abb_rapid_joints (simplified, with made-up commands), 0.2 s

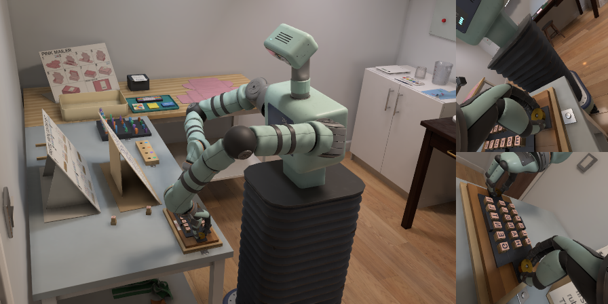R joints 50 51 -67 122 49 -76 79, 421 -96 45, -1 0 -100, 88 48 -1, 18, tips 11 24 104, 21 55 105, 6 54 104. L joints 106 30 -136 80 -28 67 24, 418 104 45, 0 0 -100, 89 45 0, 18, tips 14 -22 104, 20 -53 105, 5 -52 105. Torso joints 248. Base. Camera 849 1286 970, -36 -82 -44, -93 37 5
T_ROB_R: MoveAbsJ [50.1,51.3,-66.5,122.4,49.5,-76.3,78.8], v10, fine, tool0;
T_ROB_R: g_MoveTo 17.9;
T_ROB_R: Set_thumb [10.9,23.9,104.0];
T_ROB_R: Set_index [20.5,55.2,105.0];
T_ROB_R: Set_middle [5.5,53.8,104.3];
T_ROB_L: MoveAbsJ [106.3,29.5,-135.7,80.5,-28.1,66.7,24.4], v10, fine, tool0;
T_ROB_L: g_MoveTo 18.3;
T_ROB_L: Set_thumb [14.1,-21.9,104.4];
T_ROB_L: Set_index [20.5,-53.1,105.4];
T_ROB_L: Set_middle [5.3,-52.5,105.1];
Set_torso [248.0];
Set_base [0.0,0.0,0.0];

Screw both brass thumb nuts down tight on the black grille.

T_ROB_R: MoveAbsJ [46.2,41.6,-63.1,122.3,50.3,-106.1,111.3], v200, fine, tool0;
T_ROB_R: g_MoveTo 3.0;
T_ROB_R: Set_thumb [15.5,39.0,99.1];
T_ROB_R: Set_index [19.0,47.9,103.0];
T_ROB_R: Set_middle [5.5,49.9,103.0];
T_ROB_L: MoveAbsJ [103.8,25.3,-129.5,74.8,-49.9,82.1,10.9], v150, fine, tool0;
T_ROB_L: g_MoveTo 3.4;
T_ROB_L: Set_thumb [14.5,-37.4,99.9];
T_ROB_L: Set_index [19.1,-46.2,103.3];
T_ROB_L: Set_middle [5.1,-47.1,102.1];
